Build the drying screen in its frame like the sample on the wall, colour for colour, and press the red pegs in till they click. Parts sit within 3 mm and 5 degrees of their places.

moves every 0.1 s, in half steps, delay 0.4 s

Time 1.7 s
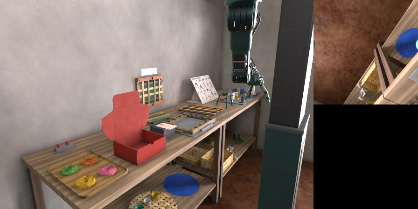C513 R653569565500600500424500565148t500416653i573542653m427542653e611526518

hold
R497504497500498500500t500506500i495497500m505497500
R491512495500494500500t500512500i490494500m510494500
R473524483500484500500t500511500i490494500m510494500
R445532466500474500500t500509500i491495500m509495500
R422528450500462500500t500506500i491495500m509495500
R404514440501452498500t500505500i491495500m509495500
R397504434501448498500t500505500i491495500m509495500
R397500434500448500500t500507500i491495500m509495500
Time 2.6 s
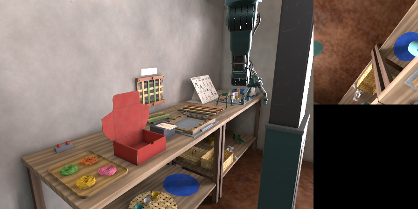C513 R649573562500600500419500558128t500427653i563536653m437536653e609529515

R397500434499446502500t500508500i491495500m510495500
R397500434499446502500t500508500i490494500m510494500
R397500434499448502500t500508500i490494500m510494500
R395500435499448502500t500508500i490494500m510494500
R394500434499446502500t500508500i490494500m510494500
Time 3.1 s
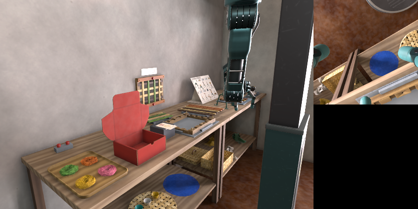C513 R623576545501600501401501517102t500437653i550529653m450529653e592545492

R394500434500446503500t500508500i489494500m511494500
R394500437500446503500t500511500i489494500m511494500
R393500438502446501500t500512500i489494500m511494500
R390500442502446501500t500512500i495497500m505497500
R389500443502444504500t500513499i496497499m504498499
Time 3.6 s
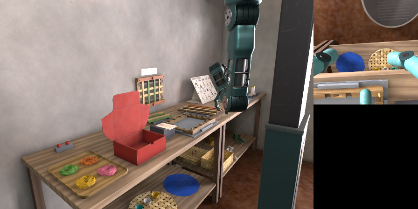C513 R595576527501600501405501468071t500449653i535520653m465520653e585550466

R385500445503444505500t500504499i497498499m503498499
R379500446505442507500t500511496i483490493m517490493
R376500443505442507500t500502500i499499500m501499500
R374498439502442507500t500503501
R378498434501444506500t500500502
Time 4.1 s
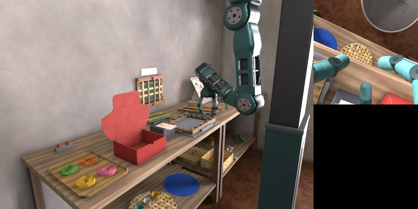C513 R566575510501600503434503425043t500467653i525514653m476514653e594549453

R383500428499448502500t500506498i494496497m506496497
R393502423496450499500t500502500i502501500m498501500
R399504421495452496500i502501501m498501501
R405504420494454495500
R409504421494454492500
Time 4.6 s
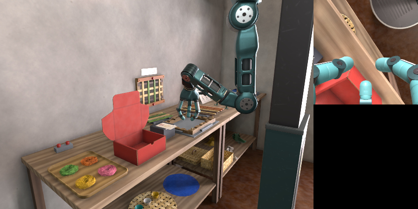C513 R535575494495600506481505402035t500472652i522513652m478513652e593549462

R407502424494452495500
R400502429497450497500
R404510437499452502500
R414524448499458502500
R436530461499470502500
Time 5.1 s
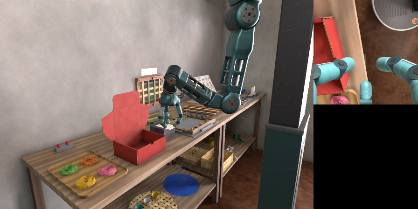C513 R511576472500600501525501403035t500473652i522513653m478513653e575549463

R464524478497484503500
R485514490497494503500
R494506498499498502500
hold
hold
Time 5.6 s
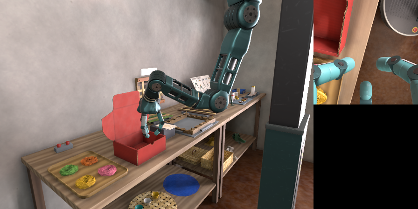C513 R490581458501600501558500418035t500473652i522513653m478513653e560546458

hold
hold
hold
B500500495
B500500488
B500500479
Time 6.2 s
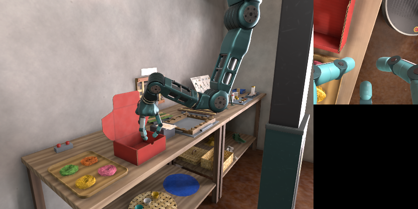C513 R489582458500600500559500420035t500473652i522513653m478513653e560546458

R500500503 B500500471
B500500463
B500500456
B500500449
B500500442
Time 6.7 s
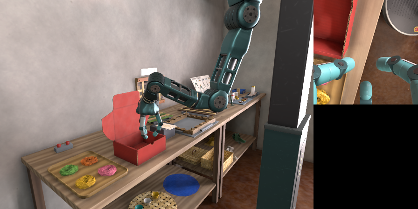C513 R489582464500600500555500416035t500473652i522513653m478513653e560546460

B500500437
B500500432
R502500501 B500500428
B500500424
B500500420
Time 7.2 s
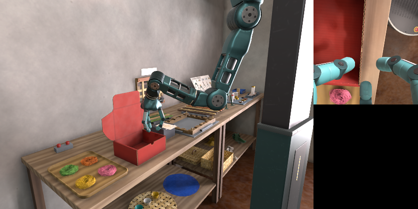C513 R494582486500600500537500407035t500473652i522513653m478513653e563546468

B500500418
B500500416
B500500416
B500500416
B500500417
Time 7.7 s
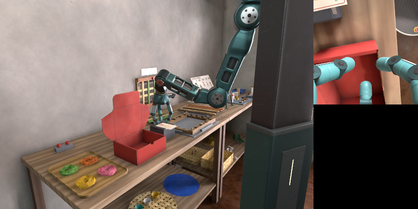C513 R508582514500600500509500400035t500473652i522513653m478513653e569546478

B500500418
B500500421
B500500425
B500500429
B500500434
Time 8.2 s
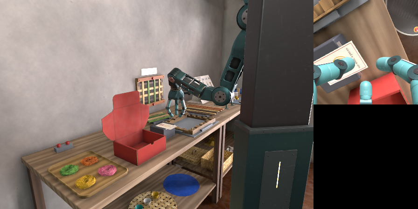C513 R530582537500600500481500402035t500473652i522513653m478513653e577546485

B500500439
B500500446
B500500452
B500500459
B500500467
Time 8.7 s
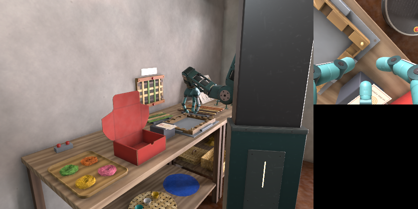C513 R555582553500600500456500410035t500473652i522513653m478513653e587546490

R497500500 B500500475
B500500483
B500500490
B502500497
B509500500
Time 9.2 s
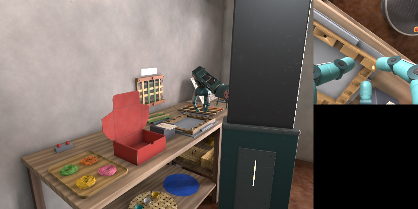C513 R572582559500600500442500418035t500473652i522513653m478513653e594546491

B519500501
R502500504 B530500501
B539500501
B547500500
B554500500
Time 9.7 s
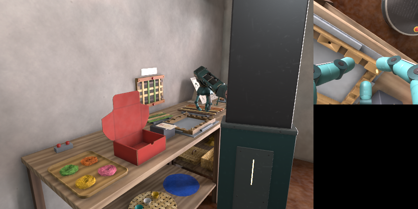C513 R575582561500600500440500420035t500473652i522513653m478513653e596546493

B560500500
B565500500
B567500500
B569500500
B569500500
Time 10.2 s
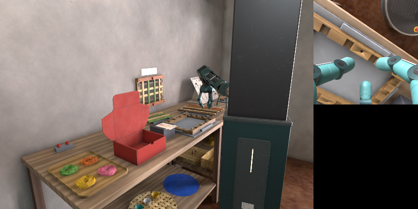C513 R586582587500600500440500420035t500473652i522513653m478513653e607546519

B567500500
B563500501
B559500501
B553500500
B545500500
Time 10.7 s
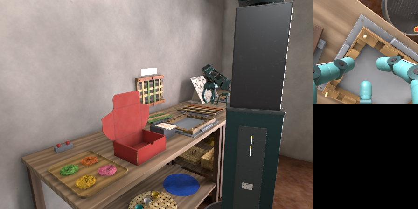C513 R599582617500600500440500420035t500473652i522513653m478513653e618546546

B537500500
B528500500
B518500500
hold
hold
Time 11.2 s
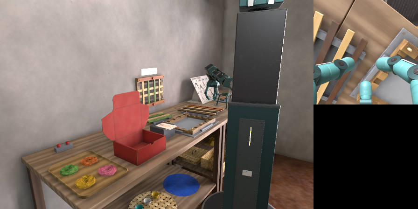C513 R610582644500600500440500420035t500473652i522513653m478513653e630546574

hold
hold
hold
hold
hold
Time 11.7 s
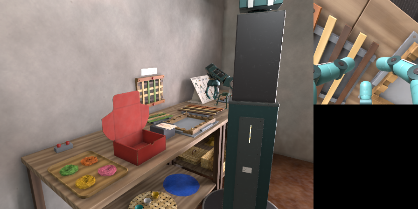C513 R612582649500600500440500420035t500473652i522513653m478513653e634546581

hold
hold
R495500503
R490500512
R472500531500498500500
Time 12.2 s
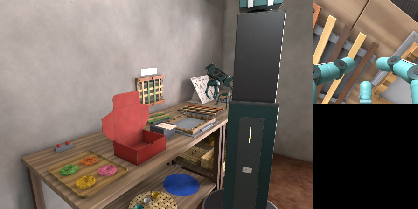C513 R613582650500600500440500420035t500473652i522513653m478513653e634546581

R454500550
R434500568500496500500
R423500579
R418498585502496501500
R422498583502496501500
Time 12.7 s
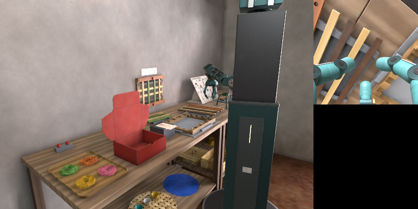C513 R607582655500600500441500419035t500473652i522513653m478513653e629543587

R431498572502496501500
R444498560
R464500538502498501500
R483500517
R496500505
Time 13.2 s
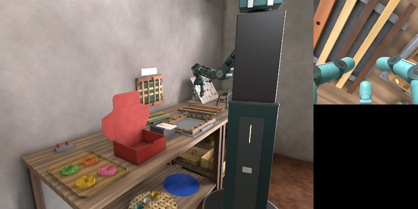C513 R586582676500600499444500417035t500473652i522513653m478513653e614527608

hold
hold
hold
R500502500
R500510500e500508500
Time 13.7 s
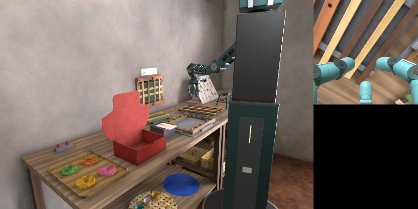C513 R581582682500600500445500416035t500473652i522513653m478513653e609519613

R500524500e499524502
R500538500e500538500
R500548500e499542502
R500552500e499540502
R500544500e499540502
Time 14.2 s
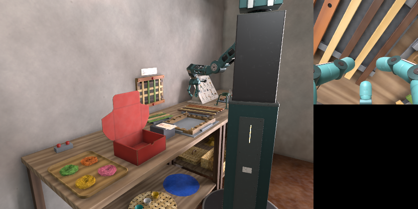C513 R581584682500600500445500416035t500473652i522513653m478513653e609520613

R500538500e500540500
R500536500e500540500
R500538500e500540500
R500536500e500542500
R500524500e500538500
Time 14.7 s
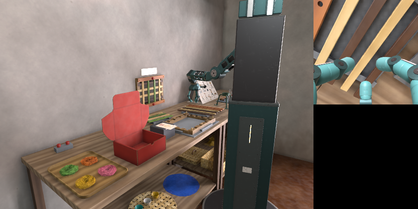C513 R581597682500600500445500417035t500473652i522513653m478513653e609533613

hold
hold
hold
hold
hold
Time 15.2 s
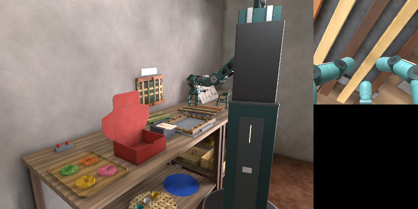C513 R581604682500600500445500417035t500473652i522513653m478513653e609541613

R506502499
R514500499500502500500
R531502500500504500500
R544504500500506500500
R544518497500506500500
R535532498
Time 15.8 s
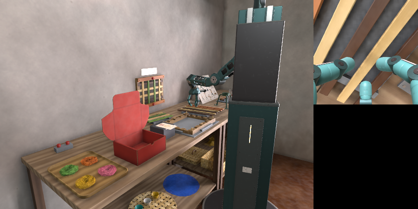C513 R581604682500600500445500417035t500473652i522513653m478513653e609542613

R521532499501502498500
R508526499
R500524500
R500528500
R500524500
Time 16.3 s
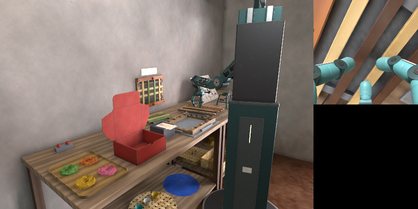C513 R591608681500600500442500419035t500473652i522513653m478513653e615547611

R500516500
hold
R500502500
Rt500502500i497498500m503498500
Rt500508500i493496500m507496500
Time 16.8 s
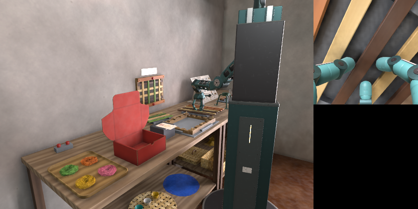C513 R592615681500600500441501419035t500473652i522513653m478513653e615547611

Rt500512500i491495500m509495500
Rt500503499i496497498m504497498
Rt500505497i493496496m507496496
Rt500507495i490494494m510494494
Rt500509496i493496496m507496496
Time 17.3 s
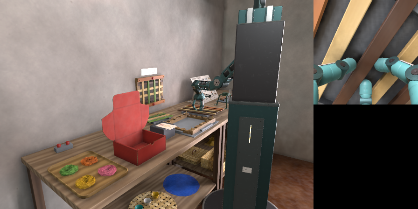C513 R592616681500600501441501419028t500477653i519511653m481511653e615547611

Rt500510496i491495496m509495496
R500498500t500511496
R500492500
R500486500
R500478500
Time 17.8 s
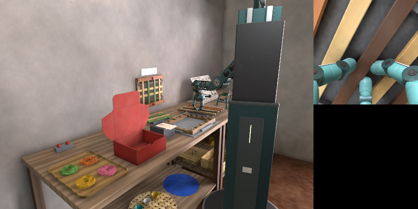C513 R592616681500600501441501419021t500476653i514508650m486508650e615547611

R500474500
R500476500
R500482500
hold
hold
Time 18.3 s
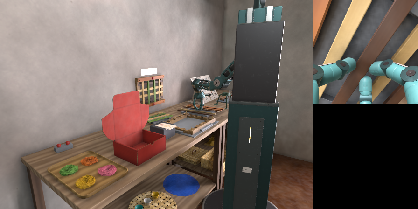C513 R592612682500600501441501419019t500476653i512507650m488507650e615547611

hold
R498490493497496500500
R495480481497490500500
R489470453496478502500
R485468421493464505500
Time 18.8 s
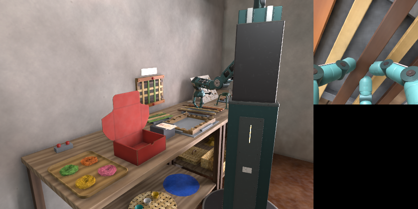C513 R592609682500600501441501419019t500476653i512507650m488507650e615548611

R478476394491452505500
R474490380489444504500
R472498376487440503500
R472502376486440501500
R470502375487440500500
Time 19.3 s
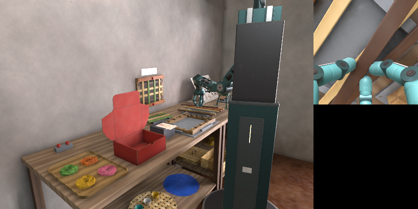C513 R588603666498600496463495407018t500475653i512507650m488507650e620558599

R471502374487440500500
R470500372486440499500
R469500374485442496500
R469502374487442494500
R469502377487442494500
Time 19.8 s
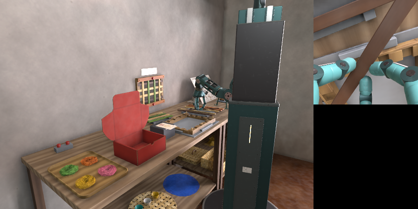C513 R582602635502599486512486402018t500475653i512507650m488507650e625566583

R471502386488446496500
R477506401491454495500
R483520432494468495500
R491532464495482496500
R496532486
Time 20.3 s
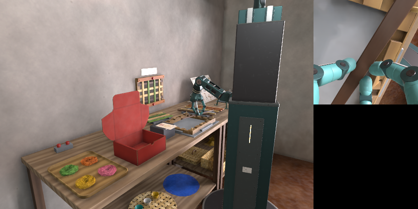C513 R574602599517597481563474427018t500475653i512507650m488507650e628569569

R498524496
R501514498
hold
R500500500
hold
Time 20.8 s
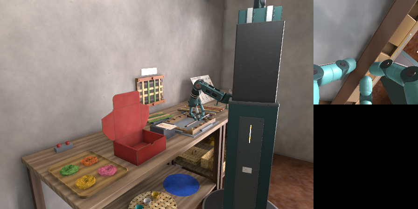C513 R572609589523595481573470439018t500475653i512507650m488507650e630570566

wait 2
R500500503
R501502506
R501504506
R500508503503500500500
R502510501
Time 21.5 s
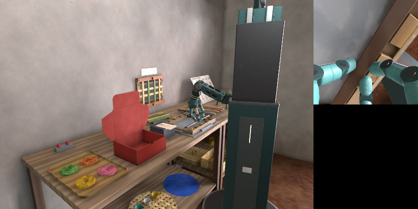C513 R572610589523595481573470439018t500475653i512507650m488507650e630570566

R502512501501500498500
R500508500501500498500
R497504497
R498504496
R498504496
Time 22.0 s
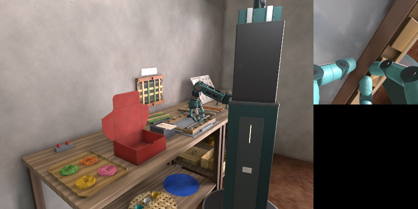C513 R572611590523596482573471438018t500475653i512507650m488507650e630570566

R498504499
R500504500499500502500
R500504500497500503500
R502506501496500502500
hold
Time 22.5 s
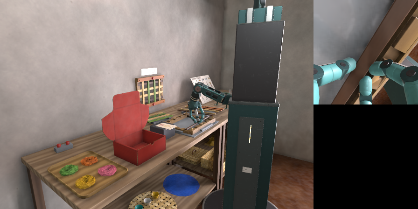C513 R572613590524596483573470438018t500475653i512507650m488507650e630570566

hold
hold
Rt500510496i496498498m504498498
Rt500506498i501501500m499501500
Rt500501499i508504502m492504502
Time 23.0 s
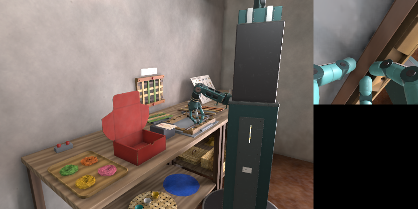C513 R572614590523595480573470439018t500475653i512507650m488507650e631570566

Rt500499499i509505502m491505502
Ri509505502m491505502
hold
Ri504502501m496503501
Ri503502501
R500498500
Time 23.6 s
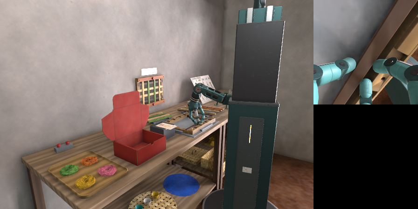C513 R572614590523595481573470439029t500475652i519511652m481511652e631570566

hold
R500498500m498501501
hold
R500494500
R500486500
R500472503502502501500i499500500m501500500
R500456510502506501500
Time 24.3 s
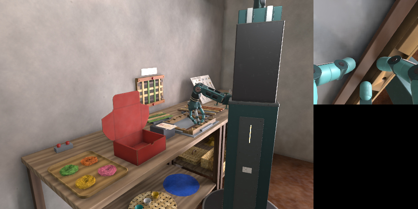C513 R572614590523595481573470439036t500474652i523513653m477513653e631570566

R500456531500516503500m502499499
R500470560503530505500i499499500
R500486585506544505500
R499494605509556505500
R499498618512562504500
